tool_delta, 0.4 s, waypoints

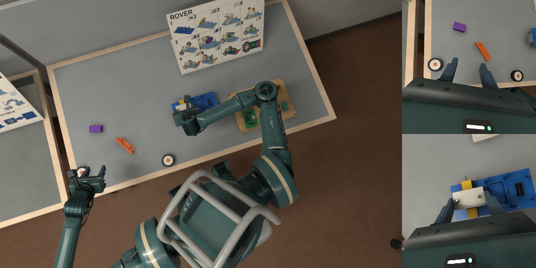R -72 1130 309, -18 83 53, 95 0 31, 67. L -410 1034 39, -6 79 62, 100 0 9, 50. Base. Camera 2008, 0 99 17, 100 0 0

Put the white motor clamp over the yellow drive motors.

R497500504500500500490 L500500500 B500500500
